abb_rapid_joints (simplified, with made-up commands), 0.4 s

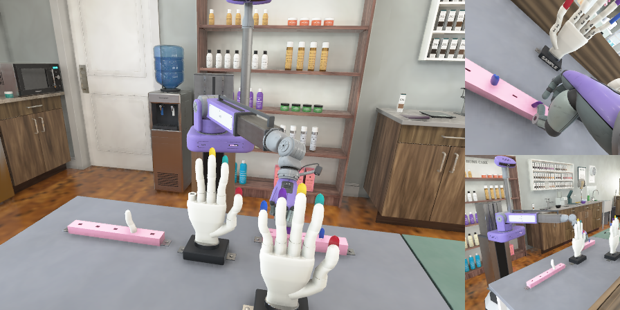R joints -24 87 183 -26 -61 49, 761 257 862, -2 0 -100, 95 -30 -2, 1, tips 18 33 104, 19 62 105, 6 37 87, -8 32 78, -18 32 71. Torso joints 600. Base. Camera 1468 64 1317, -95 3 -32, 2 100 3
MoveAbsJ [-24.4,87.0,183.1,-26.4,-61.2,49.2], v10, fine, tool0;
g_MoveTo 0.9;
Set_thumb [17.9,33.4,104.4];
Set_index [18.7,62.0,104.6];
Set_middle [5.8,36.7,86.7];
Set_ring [-8.4,31.7,78.0];
Set_little [-18.3,32.1,70.6];
Set_torso [599.6];
Set_base [0.0,0.0,0.0];

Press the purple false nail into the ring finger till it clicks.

MoveAbsJ [-23.8,86.5,190.4,-23.9,-62.2,47.7], v80, fine, tool0;
g_MoveTo 0.5;
Set_thumb [17.4,38.6,104.4];
Set_index [19.8,54.2,103.2];
Set_middle [5.7,36.7,86.7];
Set_ring [-8.4,31.6,77.7];
Set_little [-17.9,32.3,71.3];
